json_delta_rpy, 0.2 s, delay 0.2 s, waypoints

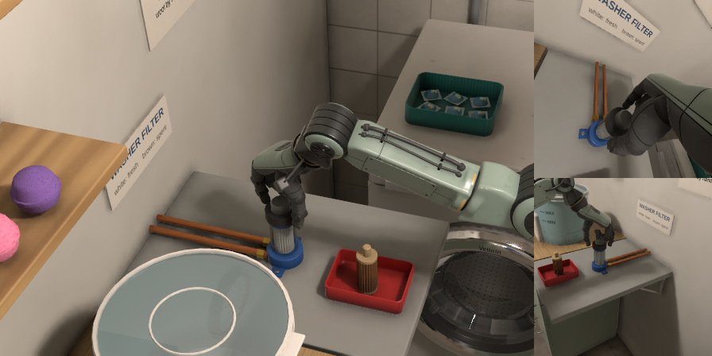R 681 -13 126, 0 -1 -100, 88 -48 0, 45, tips 19 12 149, 20 100 150, 8 52 88, -13 49 79. Base. Camera 191 1058 1198, 33 -69 -65, -93 -37 -8

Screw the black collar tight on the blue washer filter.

{"arm": {"position": {"x": 0.3, "y": -1.0, "z": -0.5}, "rotation": {"roll": 0.6, "pitch": -0.2, "yaw": 30.1}, "grip": 0.38, "thumb": {"thumb_x": 0.1, "thumb_y": -0.4, "thumb_z": 0.0}, "index": {"index_x": -0.2, "index_y": 0.2, "index_z": -0.1}, "middle": {"middle_x": 0.0, "middle_y": 0.3, "middle_z": 1.4}, "ring": {"ring_x": 0.0, "ring_y": 0.1, "ring_z": 0.2}}, "base": {"forward": -0.2, "left": 0.0, "turn_left": 0.0}}
